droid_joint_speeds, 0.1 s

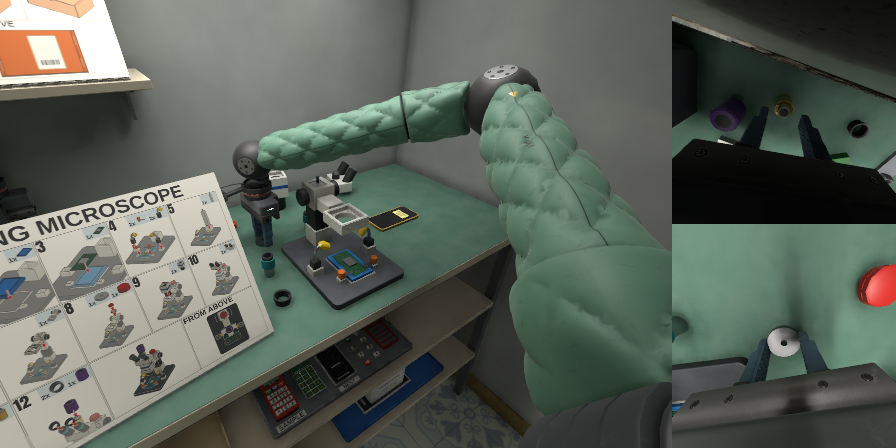R joints 112 47 -122 99 102 -72 -48, 812 -293 834, 0 0 -100, 100 8 0, 40. L joints 95 29 -95 69 -85 89 -135, 980 182 891, 0 0 -100, 9 -100 0, 43. Torso joints 515. Base. Camera 139 -53 1296, 70 -49 -52, -57 -82 1

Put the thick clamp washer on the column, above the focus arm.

[0.08, 0.03, 0.07, 0.02, 0.05, -0.13, -0.01, 0.73, 0.00, 0.00, 0.00, 0.01, 0.00, 0.00, 0.00, 0.61, 0.000, 0.000, 0.000, 0.00]
